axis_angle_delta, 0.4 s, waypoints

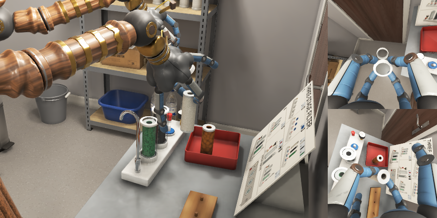R 659 105 1120, 42 48 -77, 75 -66 0, 32, tips 0 -26 178, 116 0 177, 0 25 177, -117 0 177. L 553 499 1127, 56 31 -77, 63 -76 16, 47, tips 0 34 178, 32 1 178, 0 -33 178, -36 0 178. Camera 708 -838 1564, -11 88 -46, 99 15 4

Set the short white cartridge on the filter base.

right position: -3.2 11.5 3.4; rotation: 0.03 -0.16 -0.99 2.5; gripper: 1.8; thumb: 0.0 2.3 -1.3; index: 0.0 0.0 0.0; middle: 0.0 -3.3 -2.0; ring: -0.1 0.0 0.0
left position: 0.0 0.0 0.0; rotation: -0.53 -0.76 -0.38 0.1; gripper: 3.3; thumb: -0.2 -3.6 -2.3; index: -4.0 0.2 -2.5; middle: -0.4 4.7 -3.4; ring: 5.2 0.2 -3.8
